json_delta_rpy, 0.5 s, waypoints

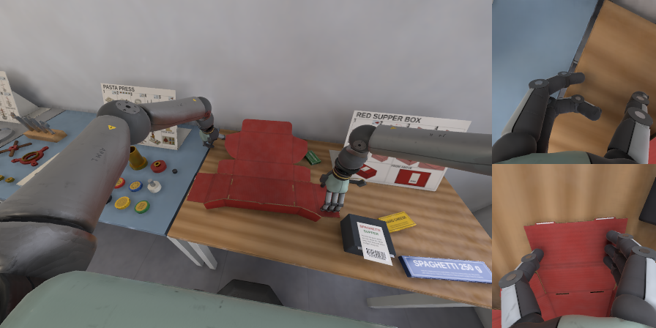R 536 -270 20, -1 0 -100, -100 -2 1, 98, tips 0 -59 145, 23 57 147, 0 57 147, -23 57 147. L 792 291 28, 40 11 -91, 27 -96 0, 59, tips 0 98 131, 23 6 137, 0 22 97, -23 0 140. Base. Camera 134 11 626, 66 9 -75, 14 -99 0

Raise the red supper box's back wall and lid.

{"right": {"position": {"x": -6.9, "y": -0.5, "z": -17.1}, "rotation": {"roll": -0.1, "pitch": 0.5, "yaw": 0.5}, "grip": 0.76, "thumb": {"thumb_x": 0.0, "thumb_y": 2.8, "thumb_z": -0.3}, "index": {"index_x": 0.0, "index_y": -0.5, "index_z": 0.5}, "middle": {"middle_x": 0.0, "middle_y": 0.0, "middle_z": 0.1}, "ring": {"ring_x": 0.0, "ring_y": 0.5, "ring_z": 0.3}}, "left": {"position": {"x": -1.4, "y": -11.9, "z": 1.1}, "rotation": {"roll": -8.1, "pitch": -2.7, "yaw": -4.0}, "grip": 0.46, "thumb": {"thumb_x": 0.0, "thumb_y": 0.1, "thumb_z": 0.8}, "index": {"index_x": 0.0, "index_y": 0.0, "index_z": 0.6}, "middle": {"middle_x": 0.0, "middle_y": -0.1, "middle_z": 0.0}, "ring": {"ring_x": 0.0, "ring_y": 0.8, "ring_z": -0.6}}}
